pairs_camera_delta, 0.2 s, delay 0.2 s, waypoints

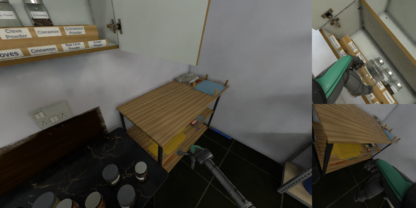R 219 333 727, 1 81 58, 19 -57 80, 90, tips 15 -5 124, 21 100 125, 4 100 126, -13 100 122, -28 100 105. L -540 -143 265, -7 -68 73, 99 4 13, 72, tips 16 -5 125, 20 -92 125, 4 -92 125, -13 -90 122, -27 -88 109. Base. Head 0 36. Camera 1530, 0 -81 -58

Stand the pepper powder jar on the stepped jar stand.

R: position x=+0 y=-1 z=-1 rotation rx=+0.0 ry=-0.3 rz=-0.2 thumb thumb_x=+0 thumb_y=+0 thumb_z=+0 index index_x=+0 index_y=+0 index_z=+0 middle middle_x=+0 middle_y=+0 middle_z=+0 ring ring_x=+0 ring_y=+0 ring_z=+0 little little_x=+0 little_y=-1 little_z=+0 | L: position x=-89 y=-43 z=-71 rotation rx=+2.8 ry=-10.0 rz=-12.4 grip=-14 thumb thumb_x=+3 thumb_y=-45 thumb_z=-9 index index_x=+0 index_y=+27 index_z=-2 middle middle_x=+0 middle_y=+13 middle_z=-2 ring ring_x=+1 ring_y=+7 ring_z=+0 little little_x=+0 little_y=-1 little_z=-1 | base forward=+0 left=+0 turn_left=+0.0
